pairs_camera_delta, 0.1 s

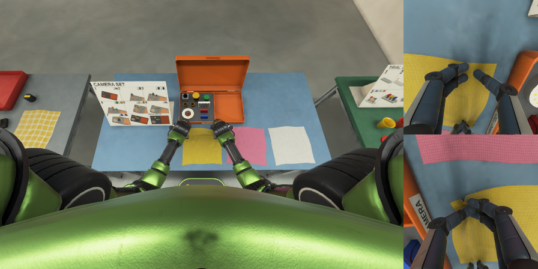R 97 0 1006, 0 39 92, 2 92 -39, 0, tips 0 -1 140, 12 3 144, -12 3 144. L -103 -3 998, 0 39 92, -2 -92 39, 8, tips 0 13 145, 12 -12 146, -12 -12 147. Base. Head 0 69. Camera 953, 0 -36 -93

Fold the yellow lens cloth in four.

R: position x=+0 y=+0 z=+0 thumb thumb_x=+0 thumb_y=+13 thumb_z=-7 index index_x=+0 index_y=-13 index_z=-6 middle middle_x=+0 middle_y=-13 middle_z=-6 | L: position x=+1 y=-4 z=+1 grip=+12 thumb thumb_x=+0 thumb_y=+6 thumb_z=+0 index index_x=+0 index_y=-6 index_z=+0 middle middle_x=+0 middle_y=-7 middle_z=+0 | base forward=+0 left=+0 turn_left=+0.0 | head pan=+0.0 tilt=-0.1
